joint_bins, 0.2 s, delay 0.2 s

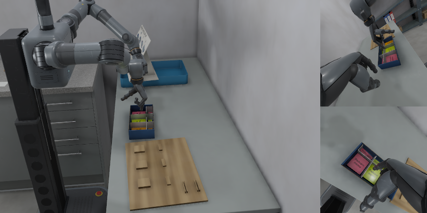R joints 92 45 -105 118 84 -60 93, 416 -10 123, -60 1 -80, 80 -3 -60, 70, tips 19 -12 122, 29 105 124, 6 44 75, -13 40 67. L joints 87 96 -107 126 126 -27 -50, 463 231 173, 3 -8 -100, -39 92 -8, 10, tips 17 -28 124, 25 -65 125, 6 -44 75, -13 -40 67. Torso joints 769. Base. Camera 454 -1511 909, 6 88 -47, 100 -9 -3

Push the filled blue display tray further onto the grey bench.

131 124 119 138 97 128 118 187 128 128 128 128 128 128 128 128 128 128 128 128 141 137 130 147 79 107 221 26 128 128 128 128 128 128 128 128 128 128 128 128 128 128 128 128
